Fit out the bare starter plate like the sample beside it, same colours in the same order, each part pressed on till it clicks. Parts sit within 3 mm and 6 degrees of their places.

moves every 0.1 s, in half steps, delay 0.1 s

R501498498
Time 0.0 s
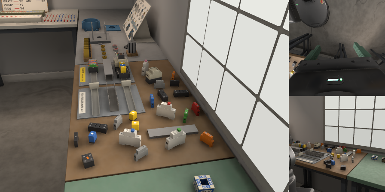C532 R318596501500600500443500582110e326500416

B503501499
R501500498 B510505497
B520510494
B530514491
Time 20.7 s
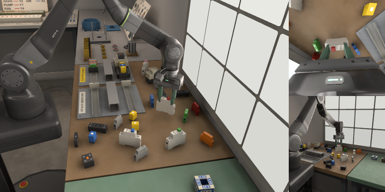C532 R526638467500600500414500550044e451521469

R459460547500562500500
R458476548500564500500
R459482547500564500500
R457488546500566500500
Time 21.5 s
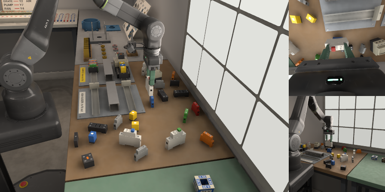C532 R510629486500600499487501599044e437513476

R457506546502566501500
R459508547500564500500
R459510547500564500500
R457512546500566500500
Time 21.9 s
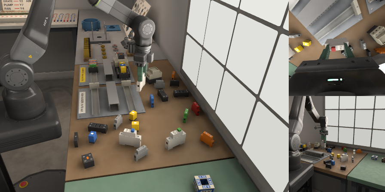C532 R501631496500600500536501593044e432512481

R457514546500566500500
R457518546501566498500
R459520547503564499500
R460522545502562501500
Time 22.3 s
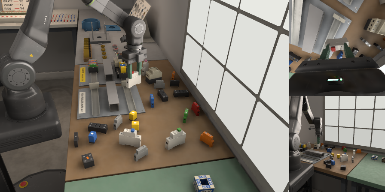C532 R491635507500600499577500564044e429511486

R462526541500560500500
R469526531500546500500
R479522519502530501500
R490512506502516501500
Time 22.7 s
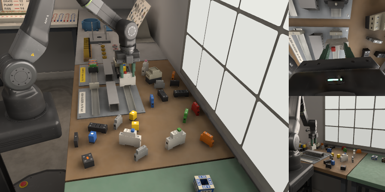C532 R484641516500600499597500526044e427513492

R497502501500504500500
R498498499
hold
hold
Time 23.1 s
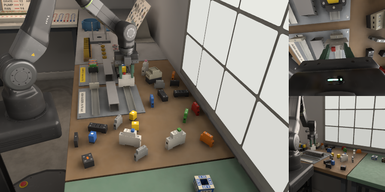C532 R483642517500600500598500520044e428513493

hold
R499498497
R500498496
hold
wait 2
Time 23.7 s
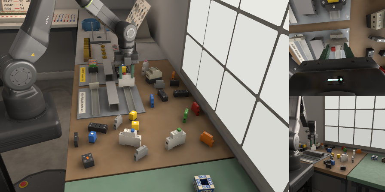C532 R483642517500600500598500520044e428513493

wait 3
R498506504
R499512506
R498512504
R497510501
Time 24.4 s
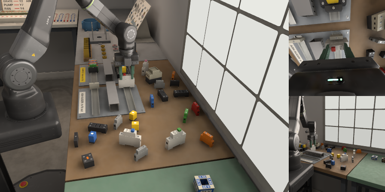C532 R483644518500600500598500520044e429514494

R498514499
R499516497
R499520497
R497526496
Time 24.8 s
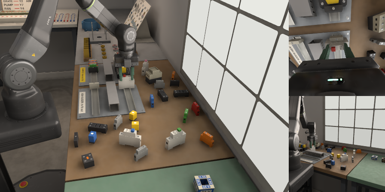C532 R483646519500600500598500520044e430515495

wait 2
R500516496
R498506495
R498500495
R500494496
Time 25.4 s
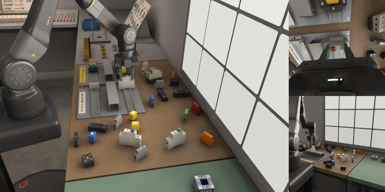C532 R483646519500600500598500520044e430515495

hold
hold
R500494496500502500510
R500494496500502500508
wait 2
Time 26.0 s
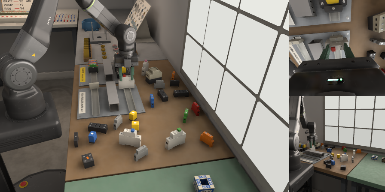C532 R483646519500600500598500520044e429515495

R499492497
R498478499
R501460494
R512444470500496500500
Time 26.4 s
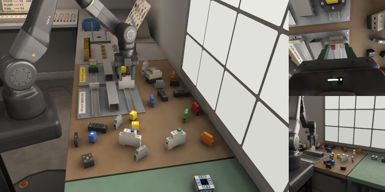C532 R483643518500600500598500519052e428514494

R525436445500494500500
R538448423500492500500
R545470409500490500505
R549486401500490500500
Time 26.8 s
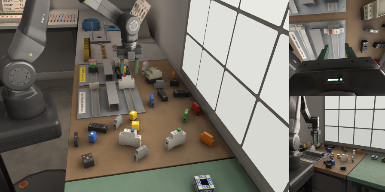C532 R488631507500600500597500523052e425509484

R549492401500490500500
R549496401500490500500
R547502401498490499500
R547506401498490499500
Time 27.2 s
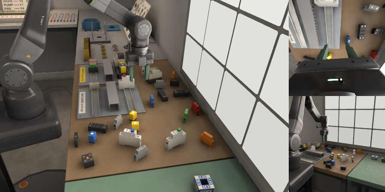C532 R499629486500600501595500531057e431509475

R549506401498490499500
R549508401498490499500
R546510402500490500500
R548512403500492500500
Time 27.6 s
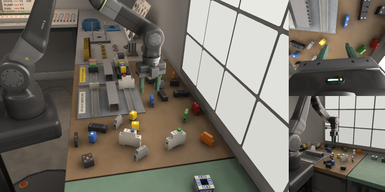C532 R511631463500600500592500538057e440513467

R548512403498492499500
R546514402498490499500
R546516402499490497500
R546516407499490497500
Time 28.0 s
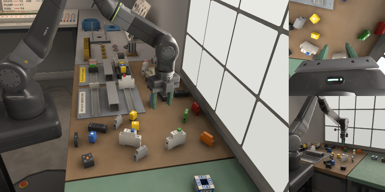C532 R522634441499600500589500545057e450519457

R544514412500490500500
R534512432500494500500
R520508454498496499500
R508502479
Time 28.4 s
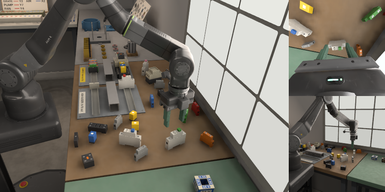C532 R532638422499600501586500551057e459528447

hold
R499498502
hold
R497502501
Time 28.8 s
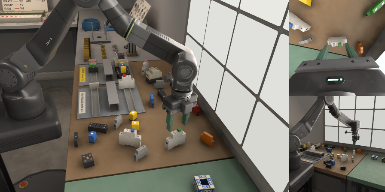C532 R533638420500600500586500552057e460529446

R497516501
R499532502
R499538502
R497534501
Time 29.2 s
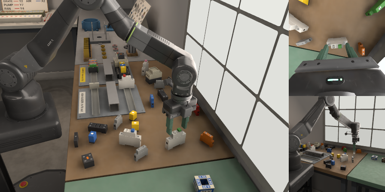C532 R533644420500600500586500552057e462531446

R497522501
R497512501
R497504501
hold
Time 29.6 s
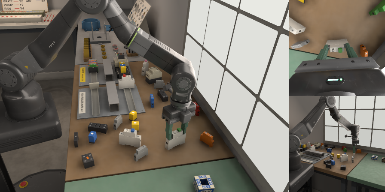C532 R533648420500600500586500552057e464533445

R497498501500500500460
R497498501500500500460
R497498501500500500460
R497498501500500500460
R497498501500500500490
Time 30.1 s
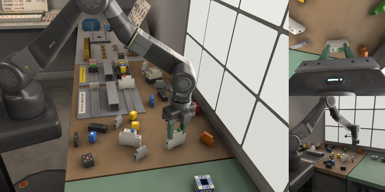C532 R533648420500600500586500552044e464533445

R497498501500500500490
R497498501500500500490
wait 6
R496496503
hold
hold
hold
R497480501
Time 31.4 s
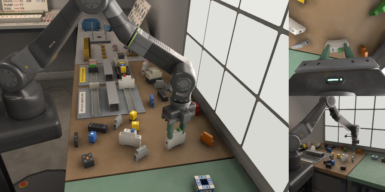C532 R533648420500600500586500552044e464533445

R495462506501496498500
R482460531501474498500
R467468557500452500500
R460478572497440501500
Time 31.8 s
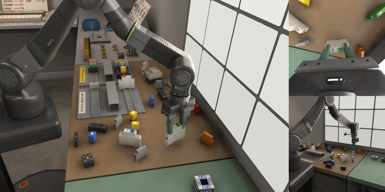C532 R532643423500600501581499559044e460529447

R459486573500436500500
R459492573500436500500
R458494575500438500500
R460494576500438500500
